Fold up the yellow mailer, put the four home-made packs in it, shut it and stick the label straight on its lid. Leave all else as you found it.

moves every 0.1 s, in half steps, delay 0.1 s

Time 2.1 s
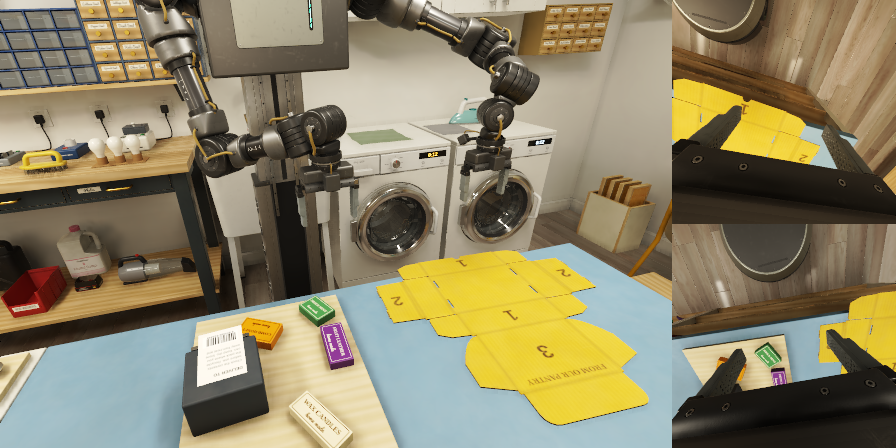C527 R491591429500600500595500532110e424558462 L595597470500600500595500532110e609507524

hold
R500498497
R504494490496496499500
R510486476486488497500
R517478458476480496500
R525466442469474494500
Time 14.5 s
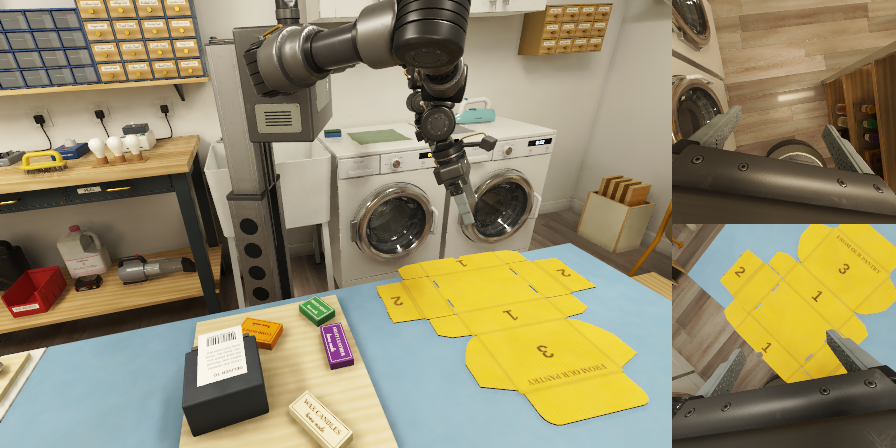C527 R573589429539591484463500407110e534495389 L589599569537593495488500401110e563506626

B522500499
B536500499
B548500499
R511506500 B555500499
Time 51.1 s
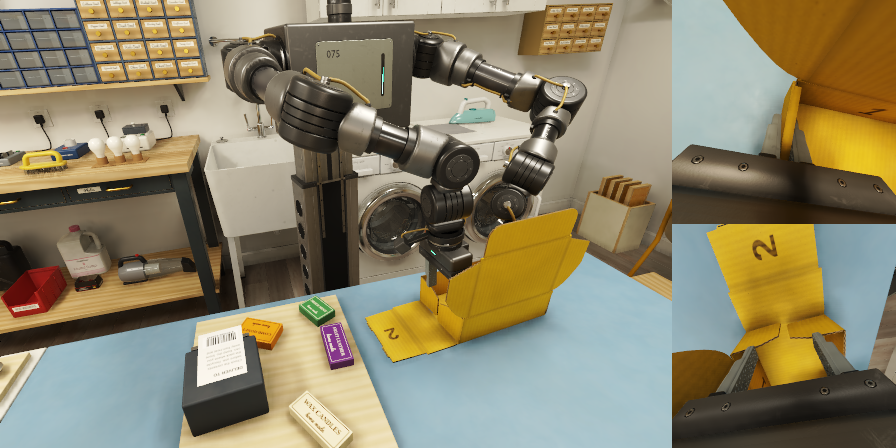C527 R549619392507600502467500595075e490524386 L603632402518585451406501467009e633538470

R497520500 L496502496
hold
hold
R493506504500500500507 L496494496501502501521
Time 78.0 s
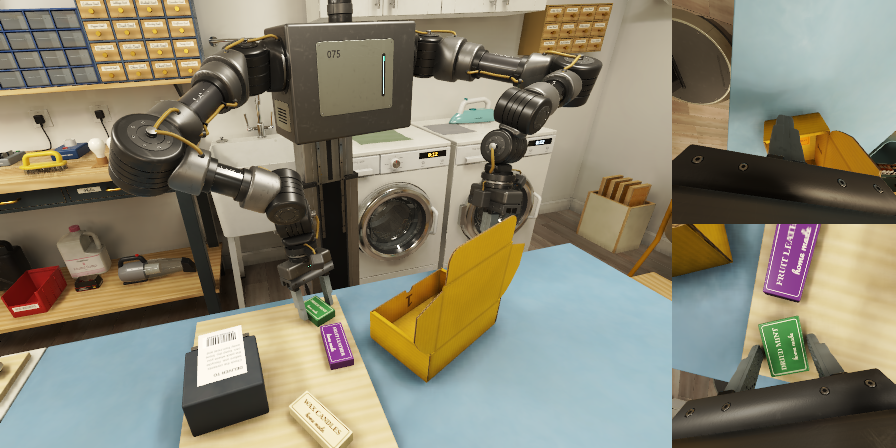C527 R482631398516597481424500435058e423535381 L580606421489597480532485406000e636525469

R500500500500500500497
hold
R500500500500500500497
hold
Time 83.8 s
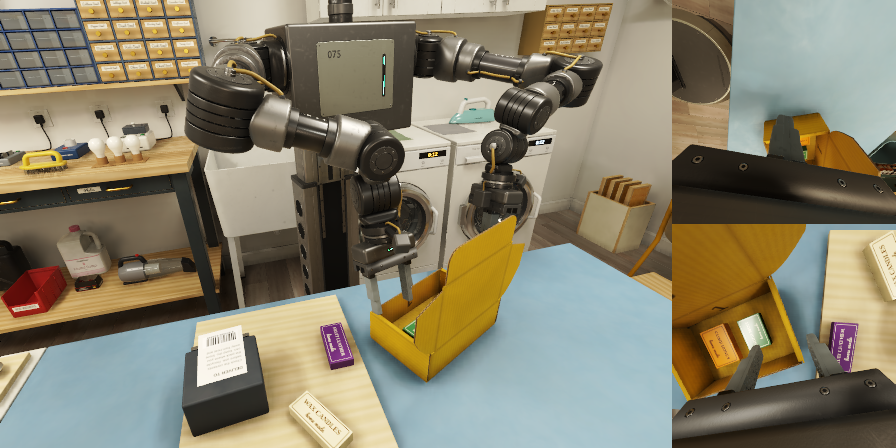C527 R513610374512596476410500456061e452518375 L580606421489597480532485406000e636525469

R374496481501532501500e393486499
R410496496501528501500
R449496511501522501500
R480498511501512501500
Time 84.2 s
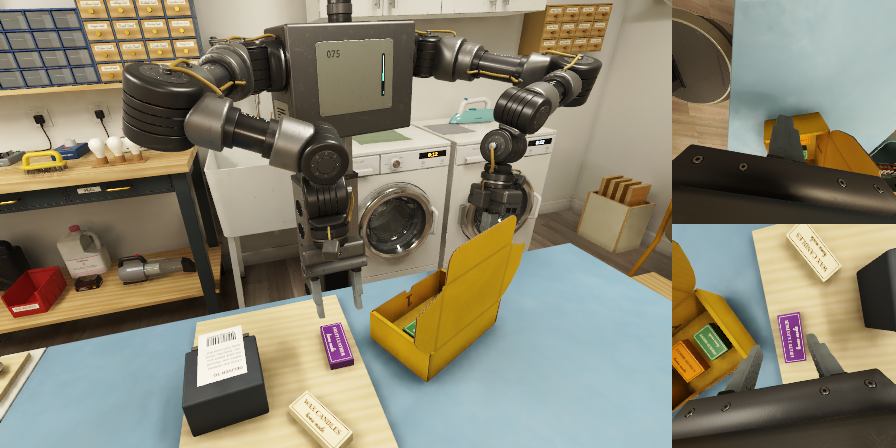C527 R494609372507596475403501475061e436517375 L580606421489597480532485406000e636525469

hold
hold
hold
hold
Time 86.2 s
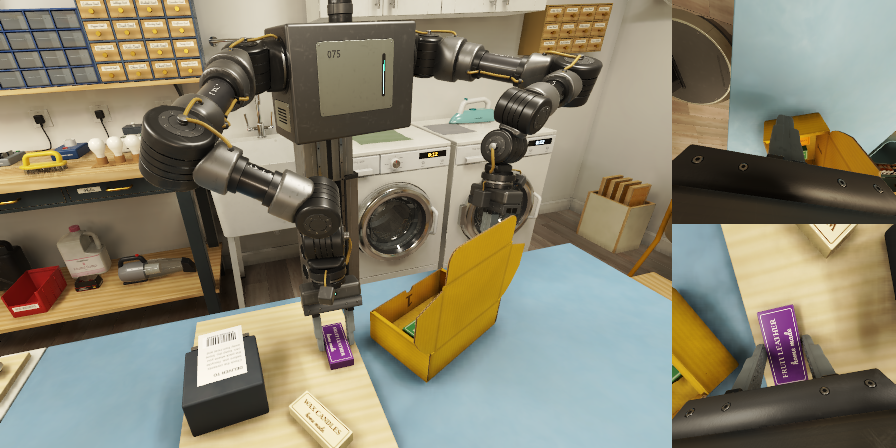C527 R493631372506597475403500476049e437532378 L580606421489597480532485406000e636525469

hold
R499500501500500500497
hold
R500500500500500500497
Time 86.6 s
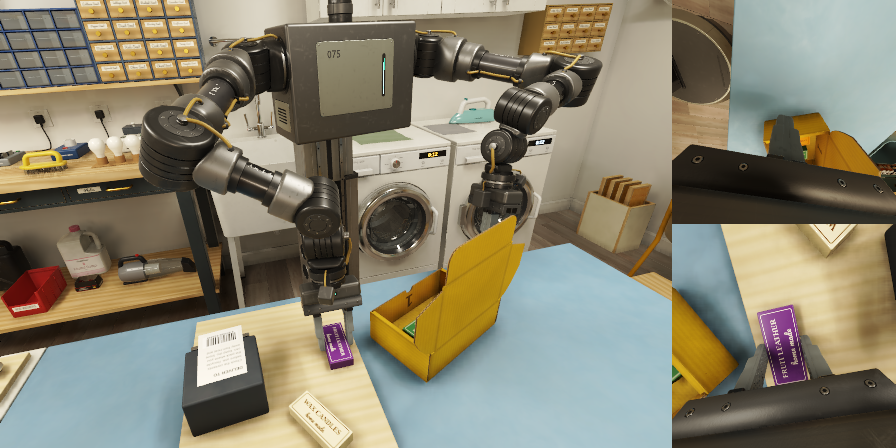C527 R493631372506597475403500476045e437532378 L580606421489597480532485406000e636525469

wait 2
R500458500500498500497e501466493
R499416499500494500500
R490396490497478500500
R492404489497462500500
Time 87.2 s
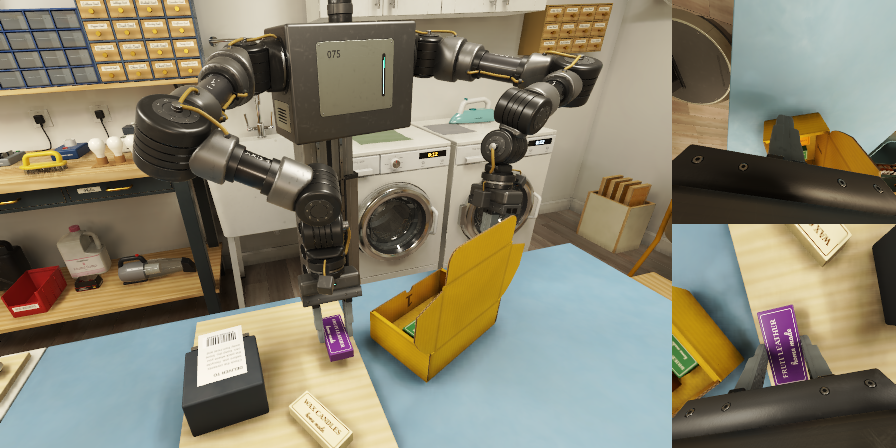C527 R492621372507597475404500473044e434522376 L580606421489597480532485406000e636525469

R530438502500464500500
R578472519500474500500
R611496534500484500500
R623502539499488501500e624502495
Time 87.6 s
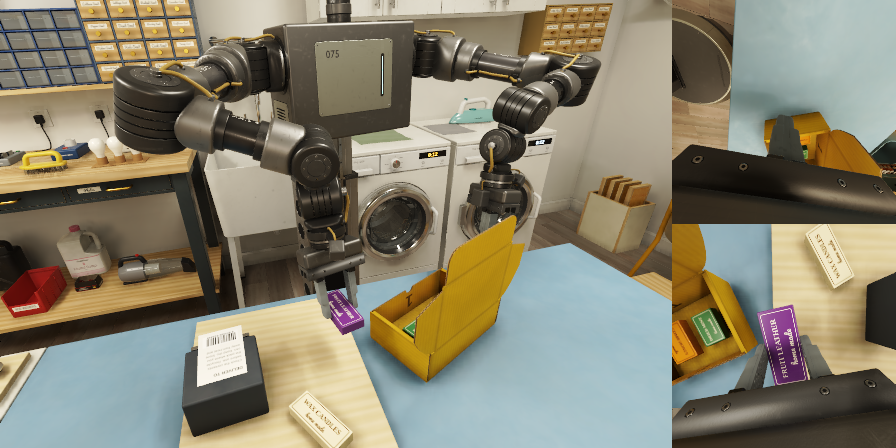C527 R501610373513596476412500452044e442518375 L580606421489597480532485406000e636525469

R625504542500488500500
R621502543499488499500
R620504542499488499500
R621504541499488499500
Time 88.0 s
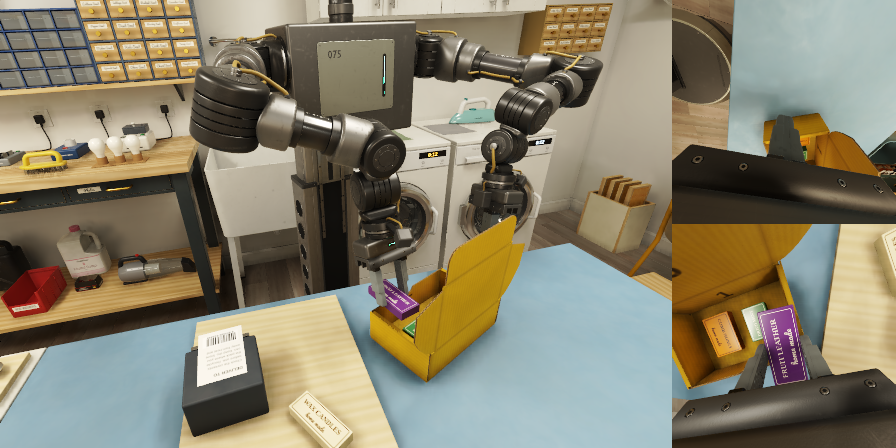C527 R527611383515596477417500445044e469520378 L580606421489597480532485406000e636525469

R623504542500488500500
R616504541500490500500
R570502526499494499500
R524498510
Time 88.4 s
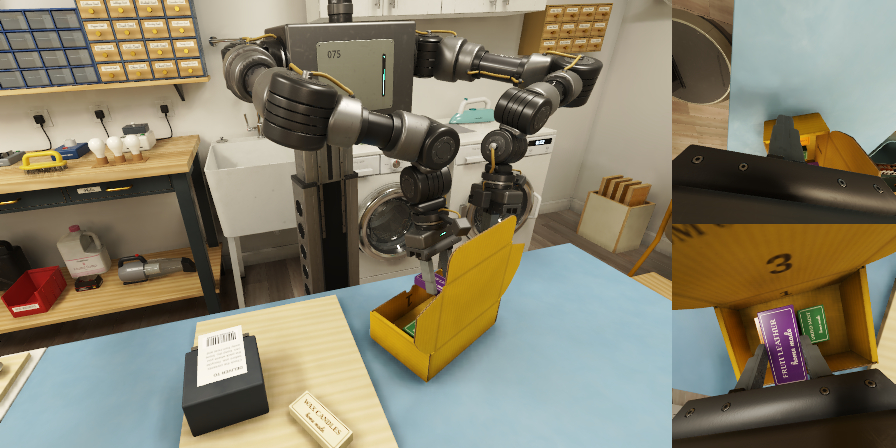C527 R552612391516596478421499438044e489522386 L581606421489597480532485406000e636525469

hold
hold
hold
hold
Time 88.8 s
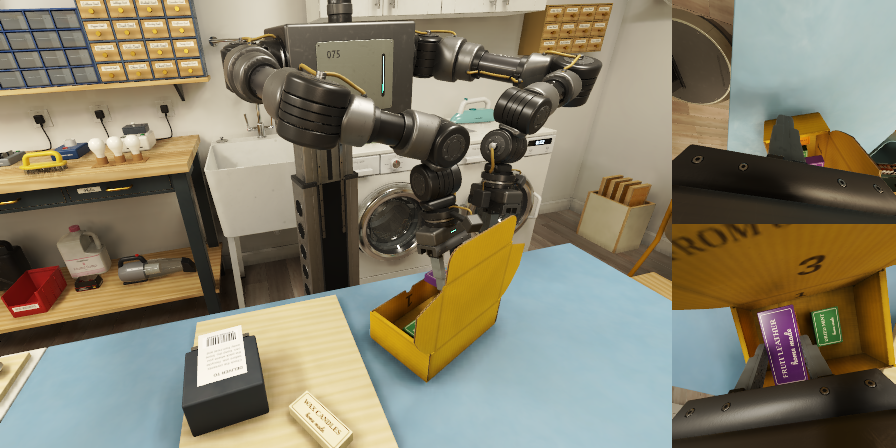C527 R552611391517596478422500438044e489522386 L580606421489597480532485406000e636525469

R500530500e504512504
R499558499e506532509
R496570499
R499564499
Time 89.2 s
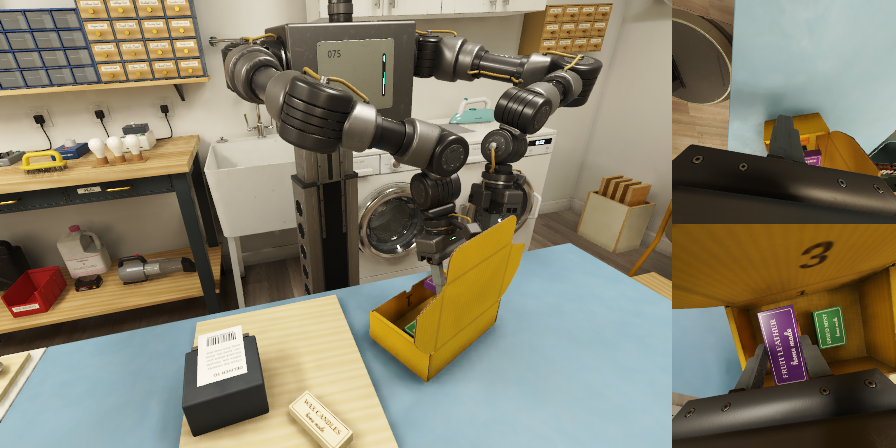C527 R553619391517596478422500438044e489527387 L580606421489597480532485406000e636525469

R500548500
R499532501500500500513
R500516500
hold
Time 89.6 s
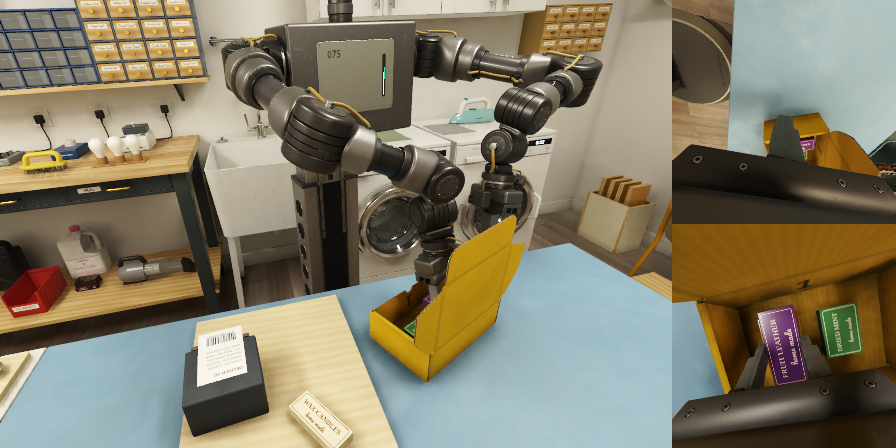C527 R552629391517596478422500438055e490533388 L580606421489597480532485406000e636525469

hold
hold
hold
R499492501
R499456501
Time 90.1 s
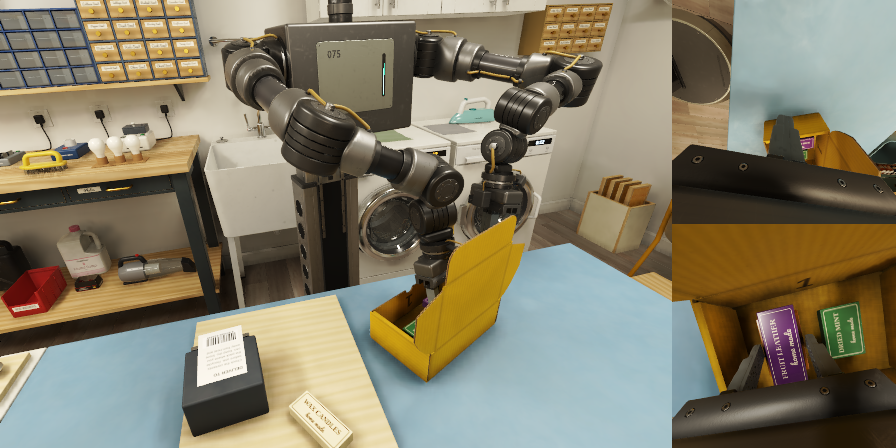C527 R552629391517596478422500438057e490533388 L580606421489597480532485406000e636525469

R497418497
R483410489500498500500
R462428476
R431458453501498501500
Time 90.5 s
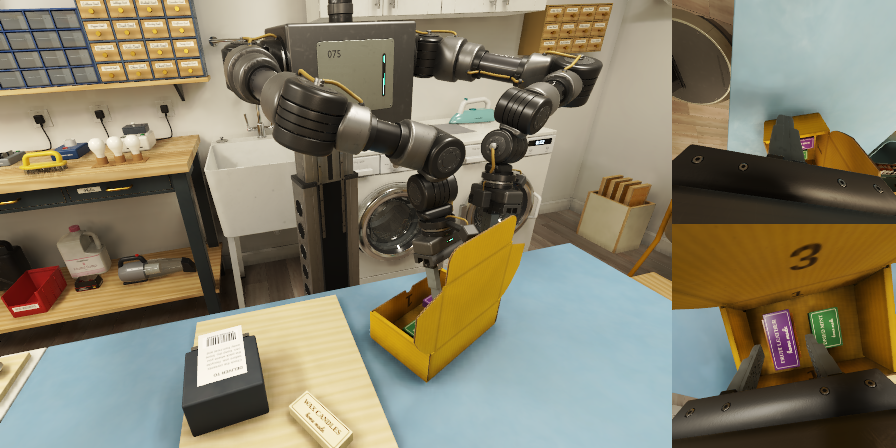C527 R549612389517596478422500437057e485522384 L580606421489597480532485406000e636525469

R406482433501498501500
R392496424501496501500
R389498424500496500500e380482472
R389496424500496500500
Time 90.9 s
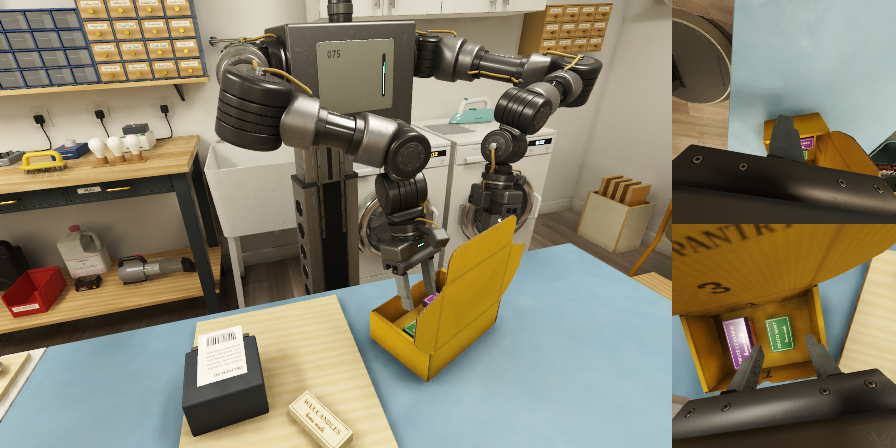C527 R528610374517596479424500436057e462518376 L580606421489597480532485406000e636525469

R390494425500496500500
R393496426500496500500
R396498420501496501500
R403498413501494501500
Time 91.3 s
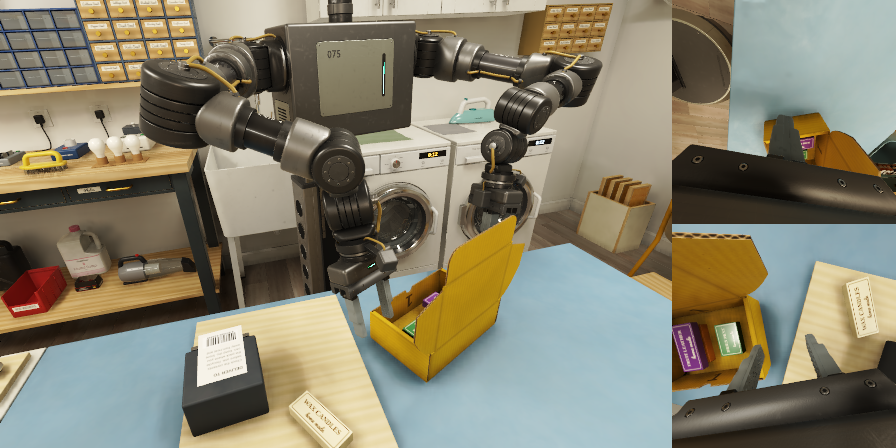C527 R505609357518596480426500433057e438516375 L580606421489597480532485406000e636525469

R412496404500494500500
R420498399500492500500e456490507
R430498400501492501500e479492504
R457498436e491496503
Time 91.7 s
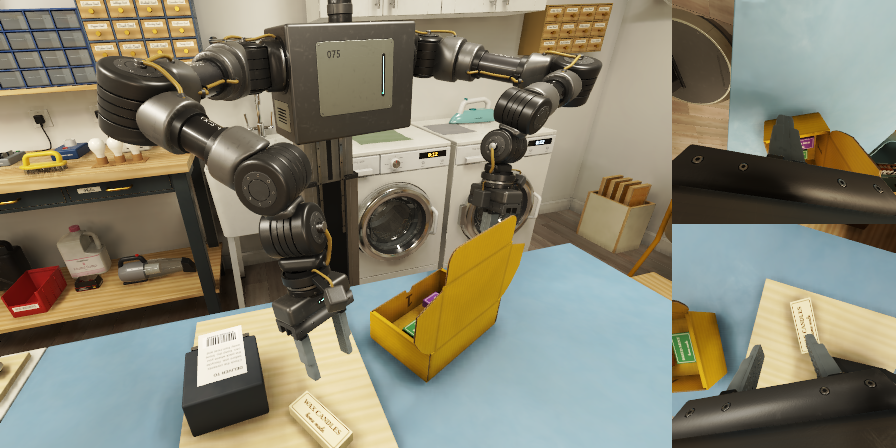C527 R488609336519597482429500429057e428514376 L580606421489597480532485406000e636525469

R485498476e500498500
Re503496500
hold
hold
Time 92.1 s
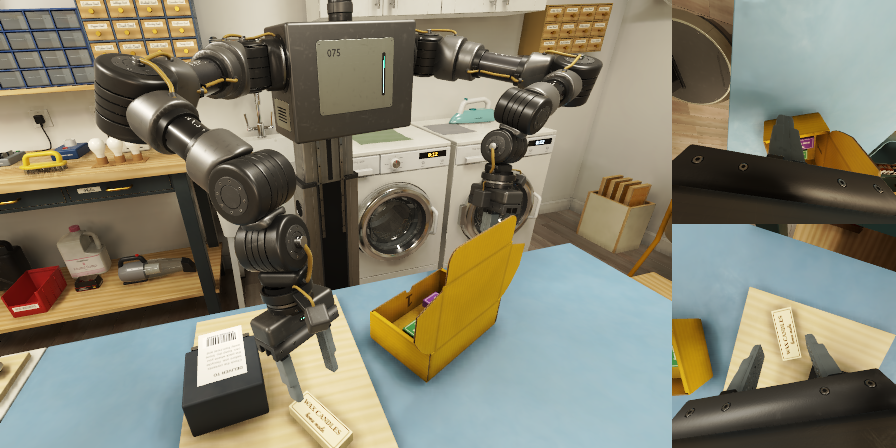C527 R486608333518597482430500429057e428513376 L580606421489597480532485406000e636524469

hold
hold
R500536497499498499500
R500570497499498499497
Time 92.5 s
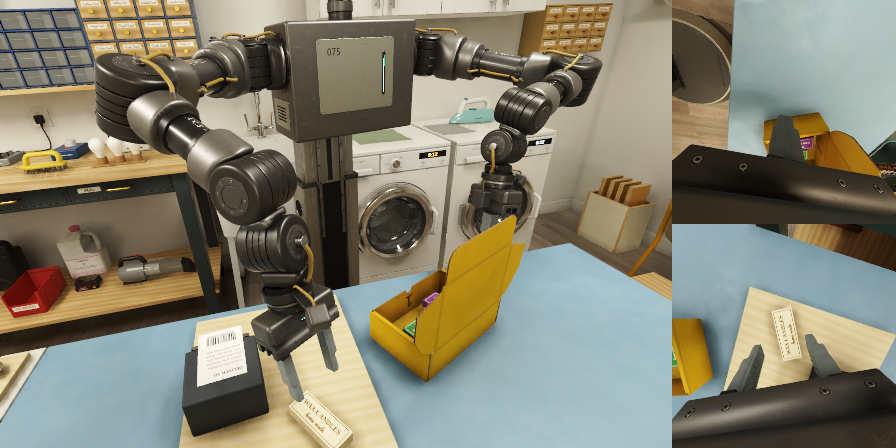C527 R487611333519596482430500428057e428515376 L580606421489597480532485406000e636524469

R499588499
R499584496
R499568499
R499548501
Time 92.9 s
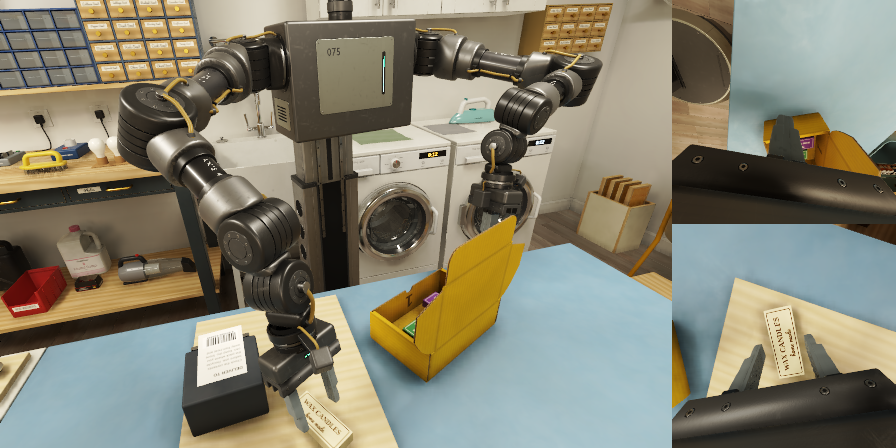C527 R486628332519596482430500428054e433526377 L580606421489597480532485406000e636524469

R500526503
hold
R500500500499500501497
hold
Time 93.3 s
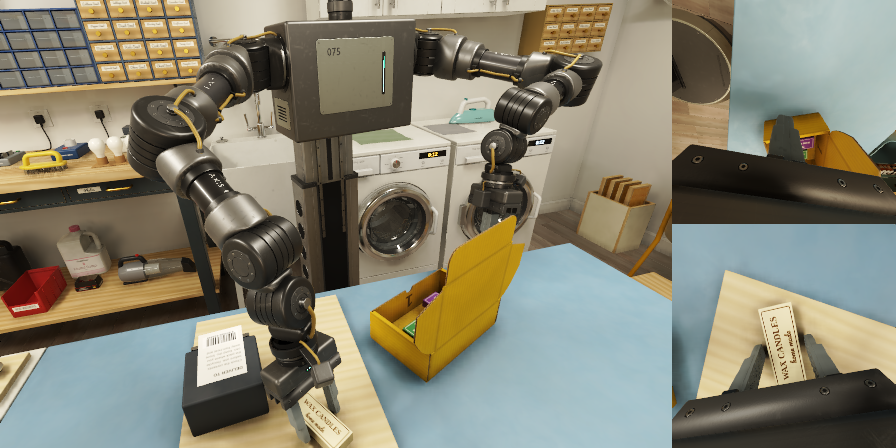C527 R486631332519596481430500428054e434528377 L580606421489597480532485406000e636524469

hold
R499500501500500500497
hold
R500500500500500500497
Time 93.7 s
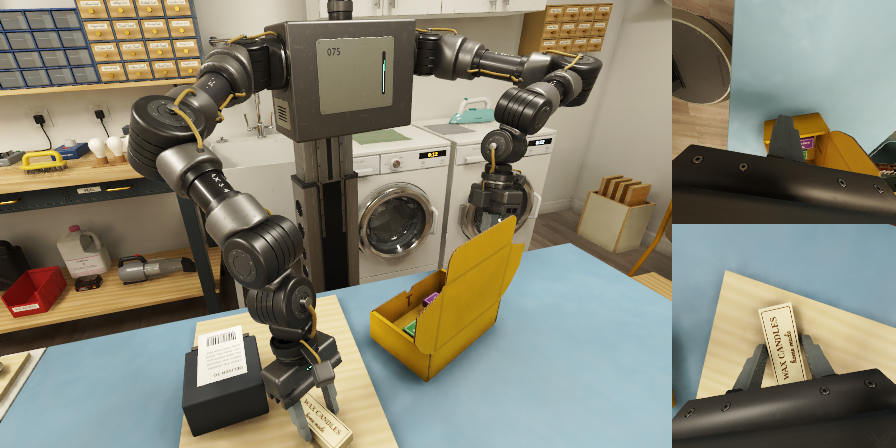C527 R486631333519596481430499428048e434528377 L580606421489597480532485406000e636524469

R500500500
R500500500500500500497
hold
R500498500500500500497
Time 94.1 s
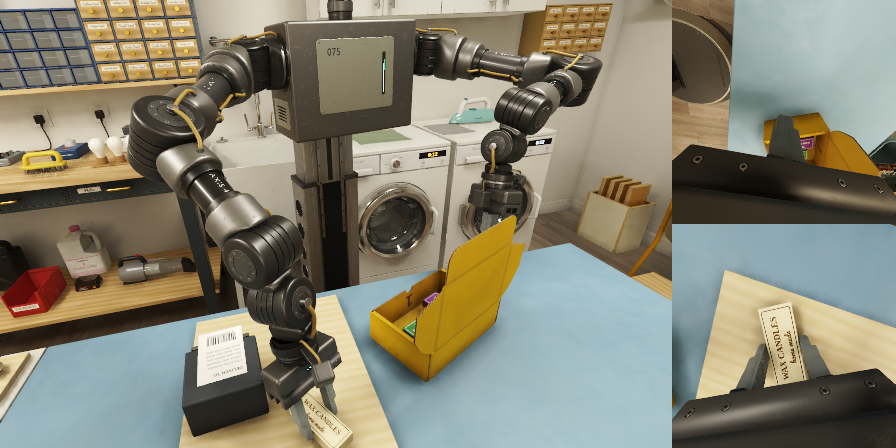C527 R486631332519596481430499428042e434528377 L580606421489597480532485406000e636524469

hold
R500500500500500500497
hold
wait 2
R501456504
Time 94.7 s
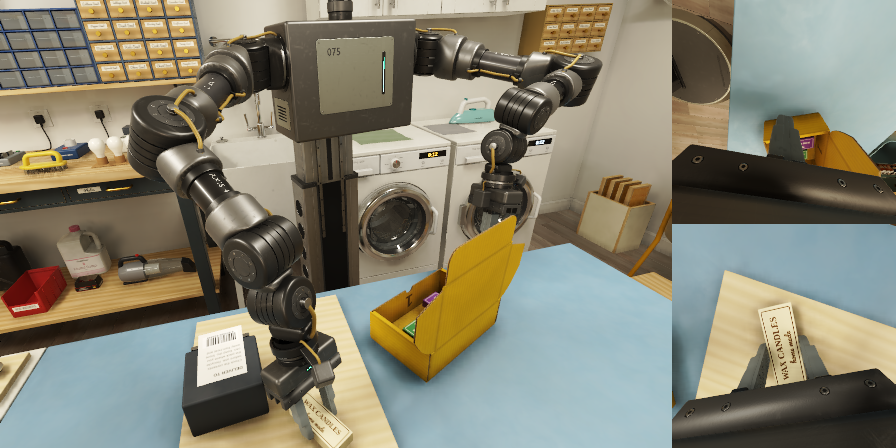C527 R486631332519596481430499428040e434528377 L580606421489597480532485406000e636524469

R507416513500502500500
R529408541499506499500
R550428577500510500500e493456496
R568448595500510500500e518468493
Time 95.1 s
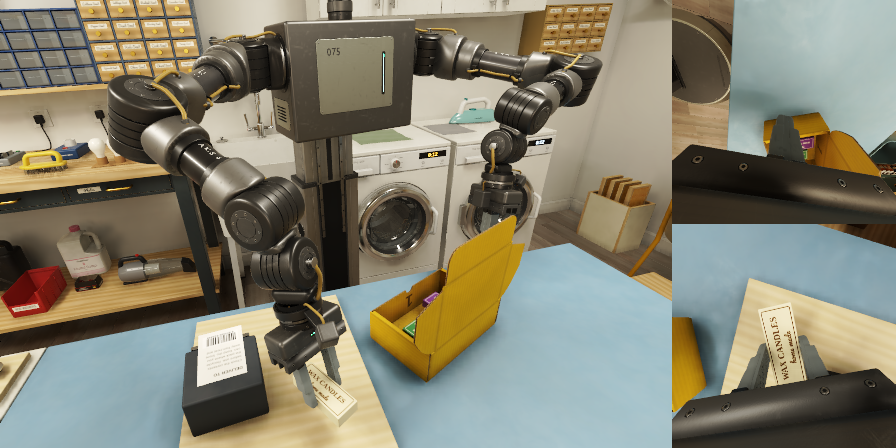C527 R492616341518596480428499431040e430519376 L580606421489597480532485406000e636524469

R581460597499510499500
R594478593500508500500
R604490586501508499500
R610500580
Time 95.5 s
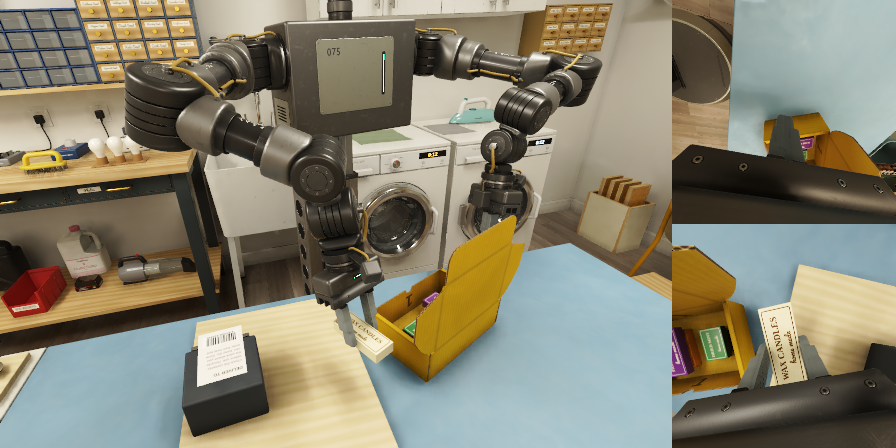C527 R510610360517596478423499436040e443517375 L580606421489597480532485406000e636524469

R615506577500502500500
R617508579500502500500e630514515
R608508573500504500500e619512521
R569502544e575506516
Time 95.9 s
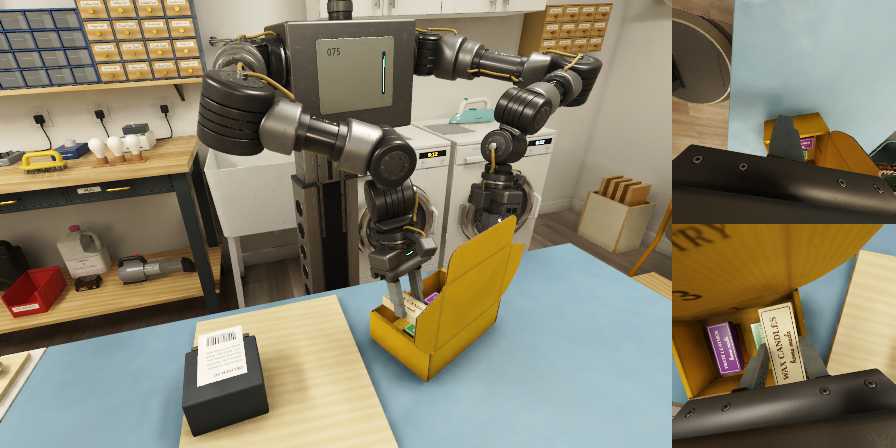C527 R534612377517596478422500438040e468520378 L580606421489597480532485406000e636524469

R524500516e527502507
Re500500500
hold
hold
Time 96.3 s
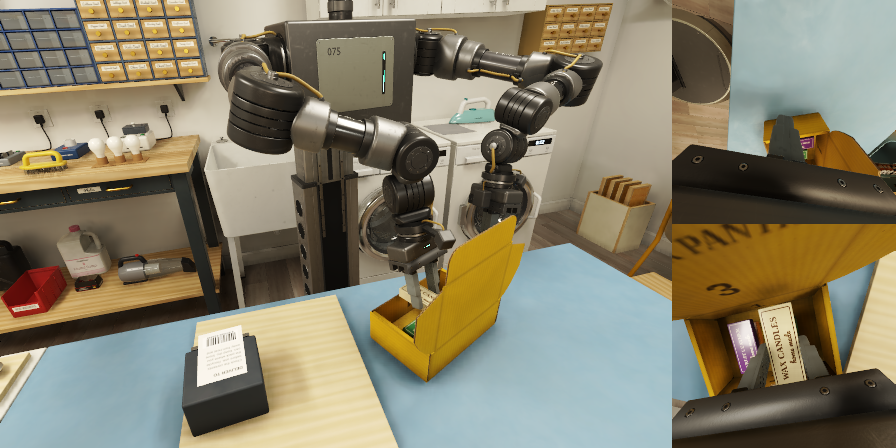C527 R537612379517596478421500438040e471521379 L580606421489597480532485406000e636524469

hold
hold
R500498500
hold
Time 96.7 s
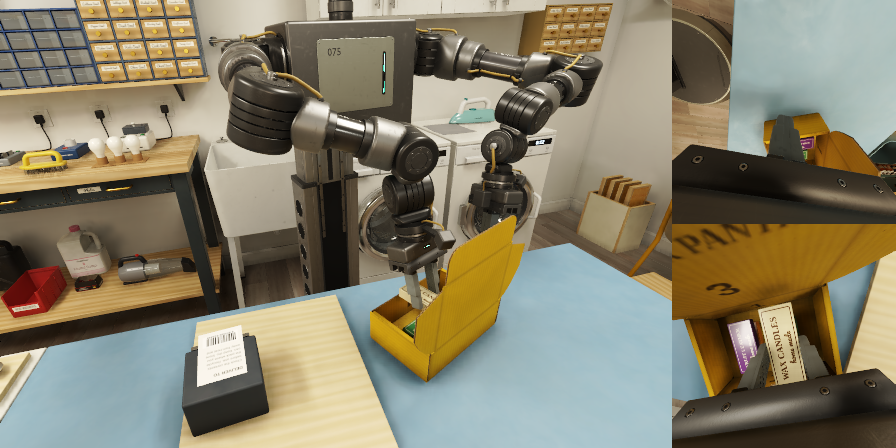C527 R537612379517596478422500438040e471521379 L580606421489597480532485406000e636524469

hold
hold
R501500501
hold
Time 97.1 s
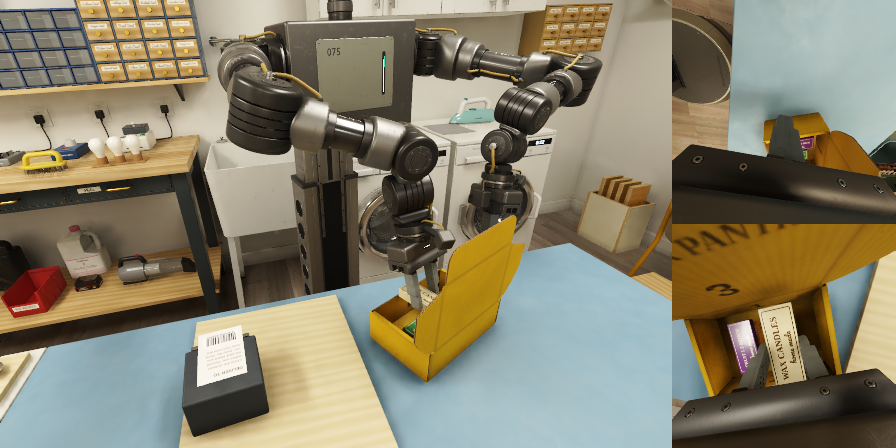C527 R537612379517596478422500438040e471521379 L580606421489597480532485406000e636524469

R500516500 L500490497497518497534
R499544499 L506476492493550490500
R499564499 L510464487489574486500
R499568499 L510458485487582484500
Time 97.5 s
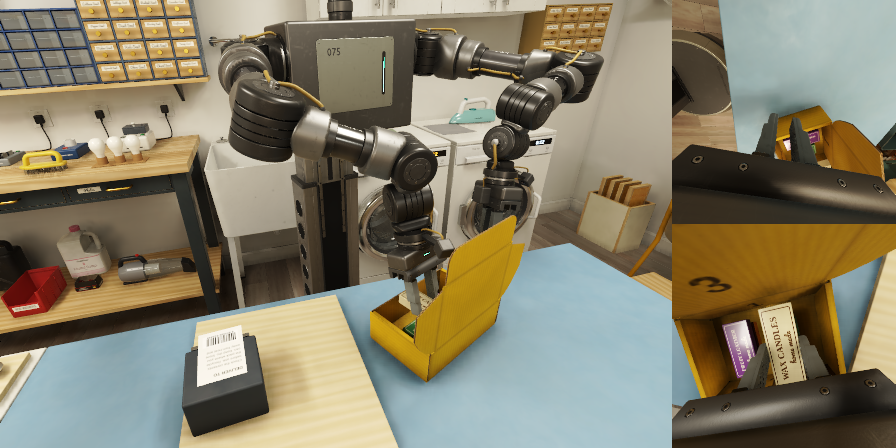C527 R537619379517596478422500438040e472526380 L581602420489597479501479402032e637521469

R500558500 L510458485487582484500
R500540500 L510460485487582484500
R500522500499500499513 L509462483486582486500e508460506
L507466482486580486500
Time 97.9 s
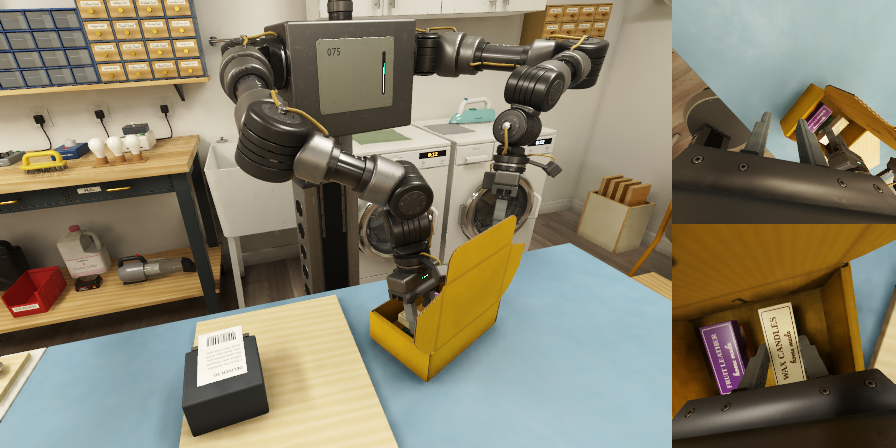C527 R537629378517596478422500438042e472533381 L583593416486597478444474421034e638513470

L507468479485582484500
L507474473485582487500
R500476500 L506480469483582489500
R500434500e496450487 L505486465482580490500
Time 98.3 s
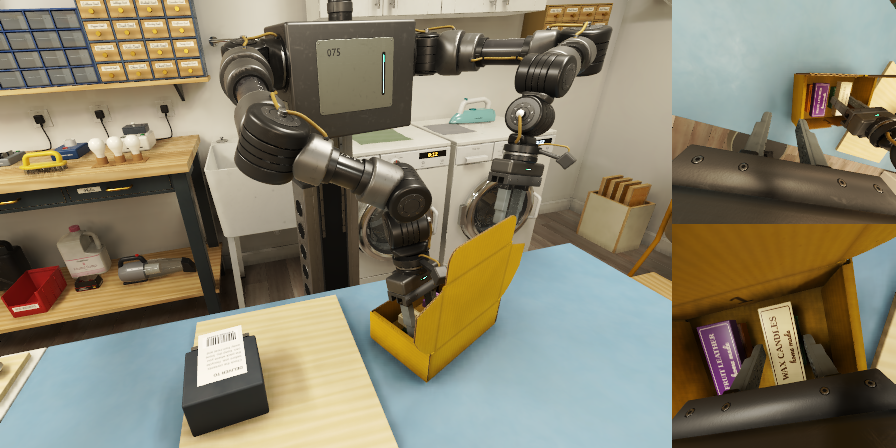C527 R537627379517596478422500438053e472532381 L585588411482595476408475469034e639508470

R494404497500494500497 L503490460482582490500
R480398494499482501500 L500494458482580490500
R459406484500464503500 L498496455480580491500
R437410473499444504497 L498498452480582491500e483484477
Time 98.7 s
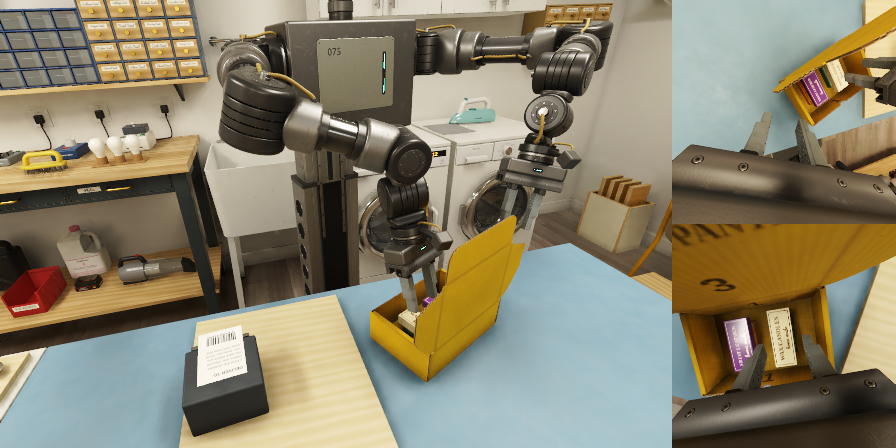C527 R533607377520596479431499428050e465517377 L586586402474594476406482529034e637507467

R425414467497432503500 L499500453480582491500
R424416463497428503497 L499500453480582491500
R445434459500424500500 L500498466485564493500
R481454446506420497497 L503498483492532497500
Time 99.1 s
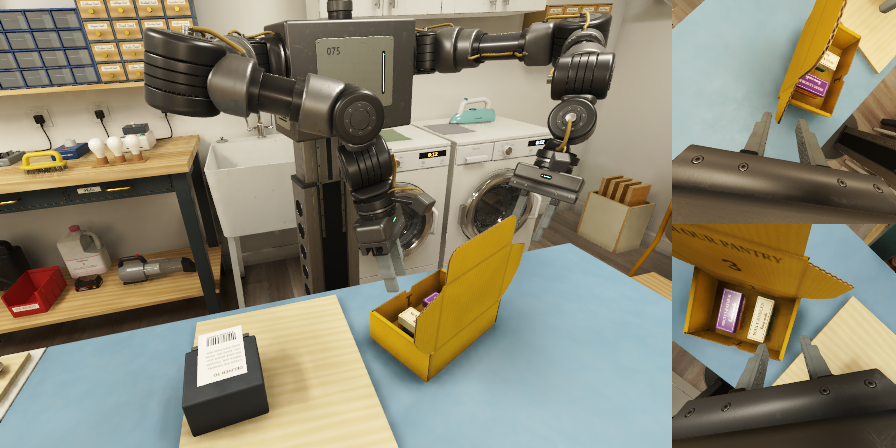C527 R519591369526596489475496403044e443504374 L585586393468593481435493576034e631503461

R512476432509416494500
R532488424510414493497 L503502500500500500500
R536496428510418493500e592484502
R530496437510428493496e616480510
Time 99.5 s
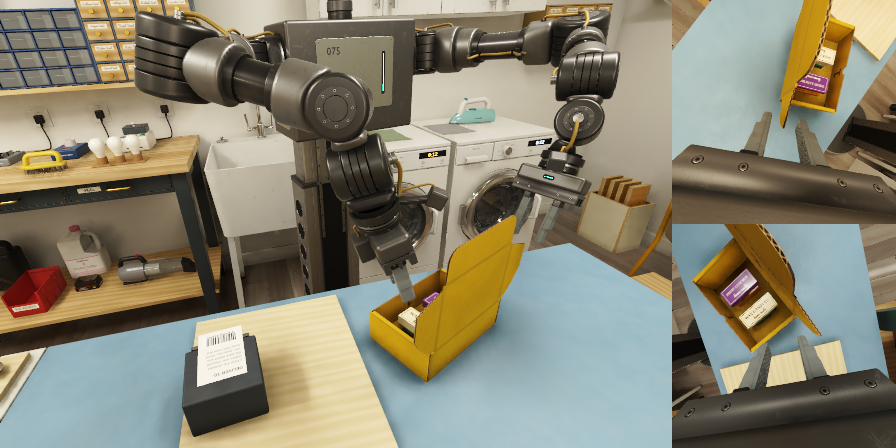C527 R523587354530594514534504406038e452501375 L586586392467593481438494578034e631503461

R525494442507438493500
R517492461504458496500
R509496483500480497500
hold
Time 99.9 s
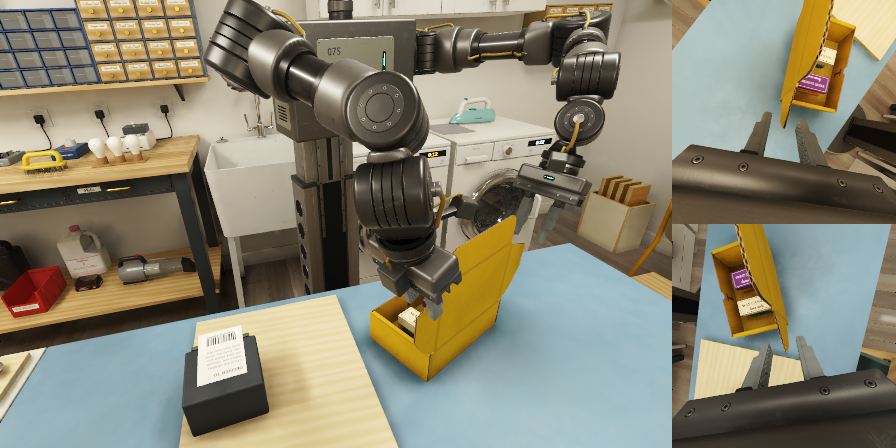C527 R527586346526593527562505422034e471500378 L586586392467593481438494578034e631503461

R497500500
R497500500500502500500
R500500500
hold
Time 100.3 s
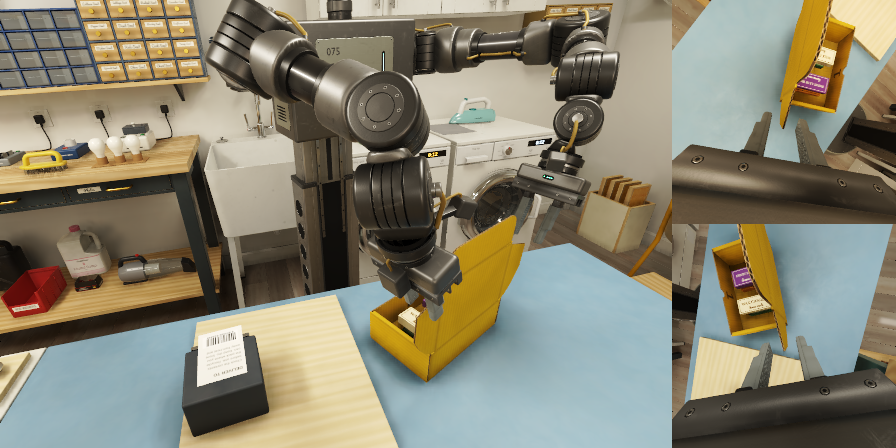C527 R527586346526593527562505422034e471500378 L586586392468593481438494578034e631503461

L501500501
L500498503
hold
hold
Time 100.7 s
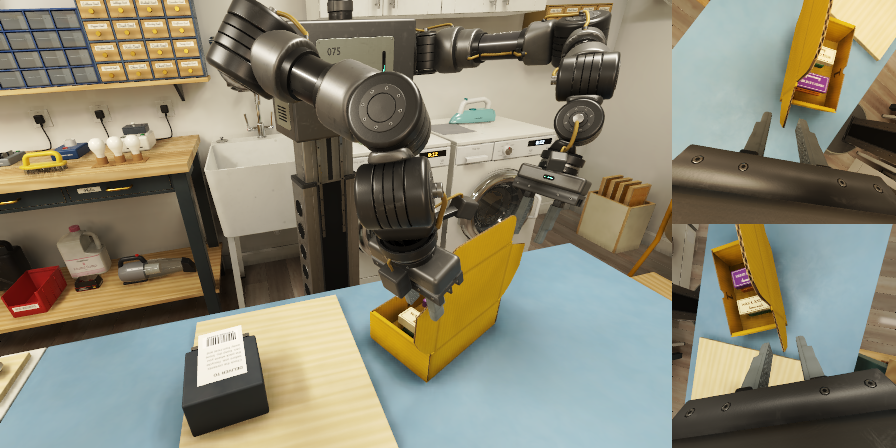C527 R527586346526593527562505422034e471500378 L586586393468593481438494578034e631503461

hold
R504520510499500499500 L493520499497500497500
R508538517496500496490 L483538497494500497490
R508544517 L482544496
R508534509497500497467 L485536493499500499466
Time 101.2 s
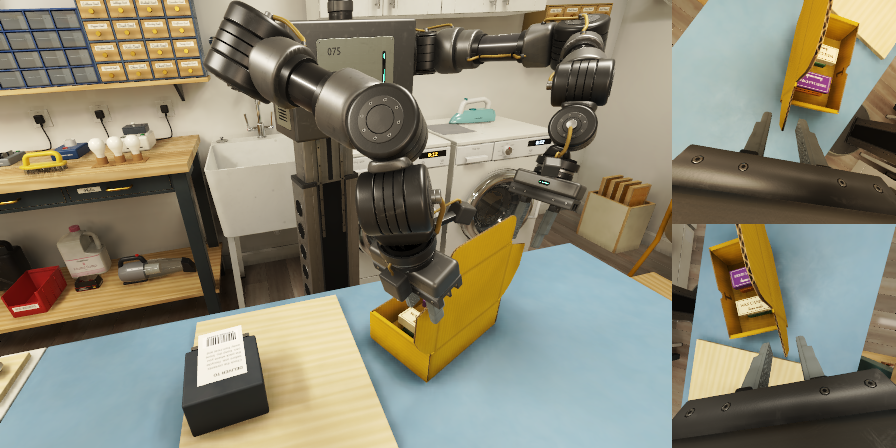C527 R528591348528593525562503422033e468504377 L584591392469593479438497578034e630507460

R507520507 L493522496
hold
R501500501
R501500501500504500500 L499498501500498500500
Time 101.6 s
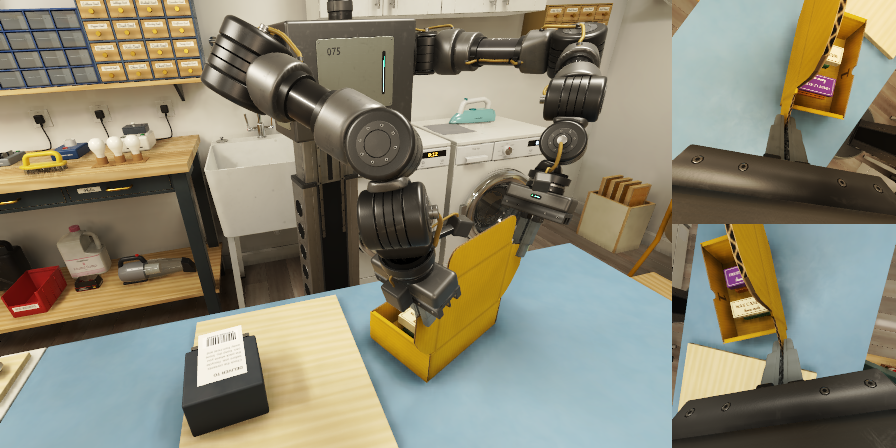C527 R529595349528593525562502422002e468505377 L582595391469593479438497578002e629509459

R497500506500520500500 L496498504500482500500
R494502511499540501500 L491498508500460500500
R491500517499560501500 L483498511500438500500
R491500523500578500500 L477498514501422499500
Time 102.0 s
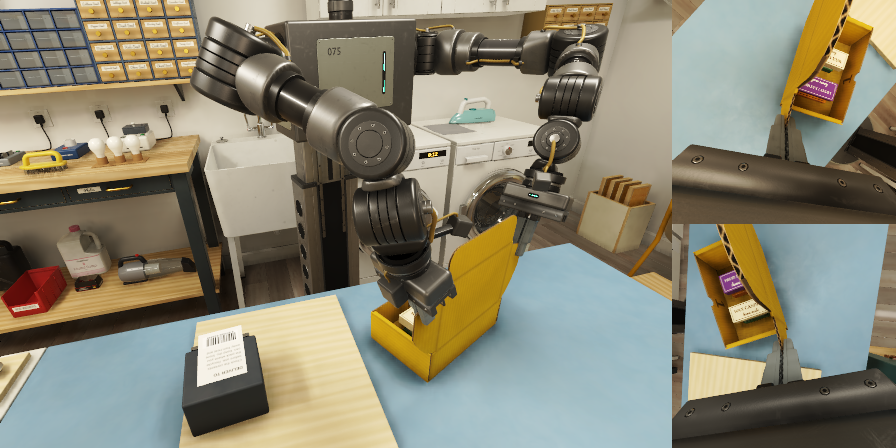C527 R529595350532593518546502411002e458506375 L581595393475593473424498565002e631511461

R494500525500588500500 L473498510501414499500e479504479
R498500527500590500500 L472500505503410500500e459500461
R503500528500590500500 L470500501503410500500e440496447
R507502527500592500500 L472500500503408500500e423492439
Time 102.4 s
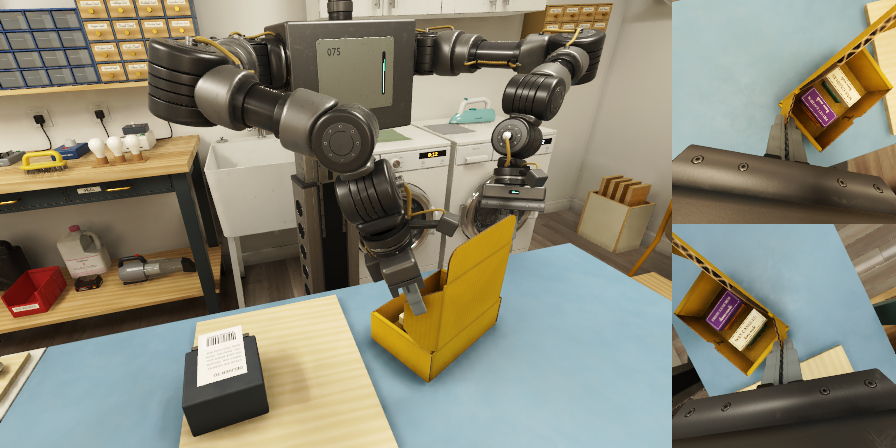C527 R527595356536593495484501401002e446510374 L576595395496593464400499507002e623511454

R513502524499590501500 L473500496503410500500
R515502521499588501500 L475500491504412499500
R520502517499582501500 L477500488503416500500
R518502513499570501500 L483500489501428499500
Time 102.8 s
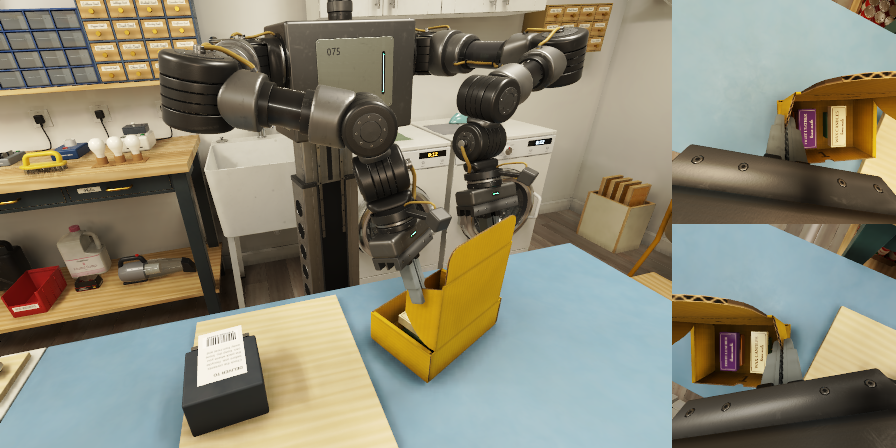C527 R530595361524593474427500431002e457512375 L571595393519593470416500445002e604511441

R511502509500542500500e544502507 L490500493501456499500e414406470
R503502503500510500500e513494502 L497500497500490500500
R493502496500468500500 L508498506500532500500
R486502489501436501520 L514498511500562500520
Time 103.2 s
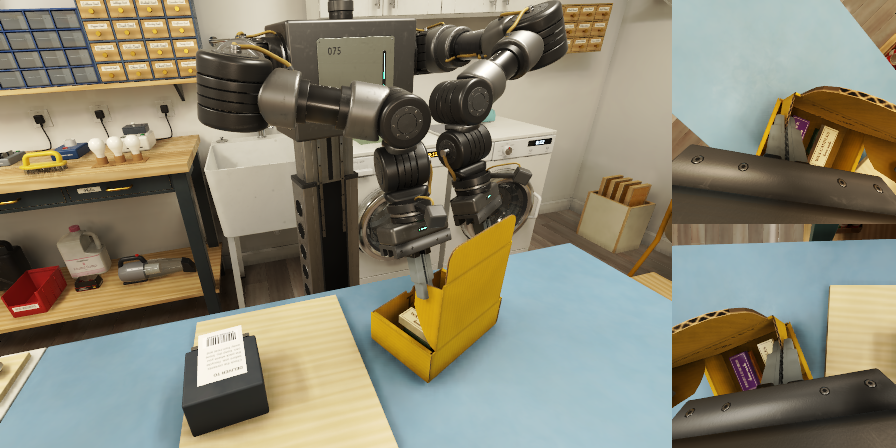C527 R531595362519593469414500449002e460512375 L569595392526593475431500428002e597499438

R486502483503420500500 L523498512500580503500
R486500483503418500500 L524498510500584503500e587484546
R487498482500428500500 L521496507499572501500
R489492486500442500500 L515492507499556501500
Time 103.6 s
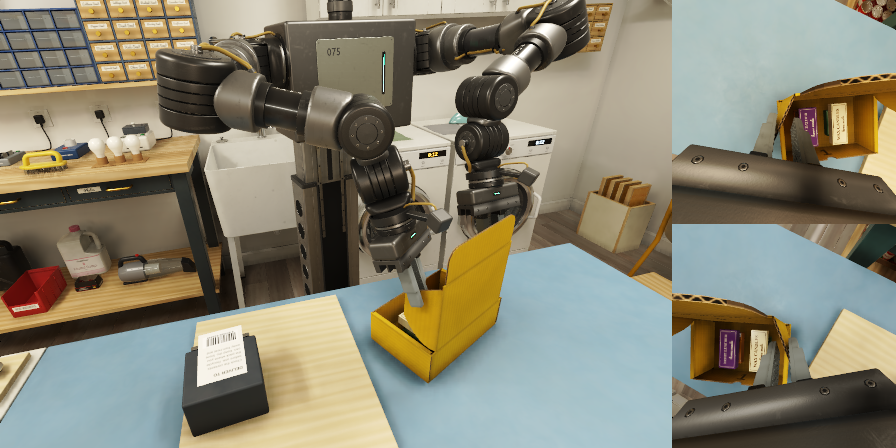C527 R528595358532593484455501411022e447511374 L574595394507594465403499476022e613496447

R485478490500460500500 L511480511500540500500
R483460494501474499500 L513464516500526500540
R473430498501480499500 L517446526501520504540
R469406500501488501478 L524438533503514509540
